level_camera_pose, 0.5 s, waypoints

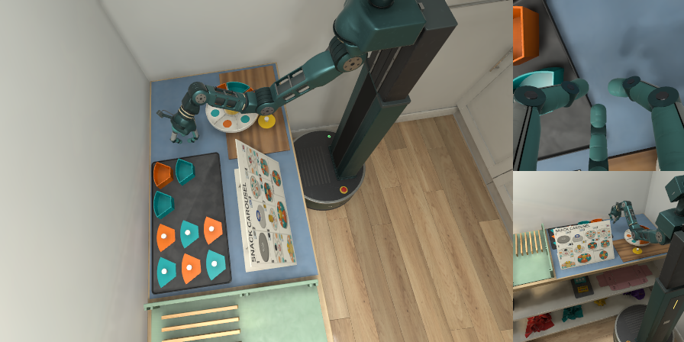R -365 1019 558, -26 96 -6, 68 23 70, 25, tips 0 -21 152, 18 10 152, -18 10 153. Base. Camera 1117, -6 93 37, 100 6 0
R409755390474596494568523570025t500500500i500500500m500500500 B500500500

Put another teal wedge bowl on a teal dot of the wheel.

R399762366466594497555523580025m500499501
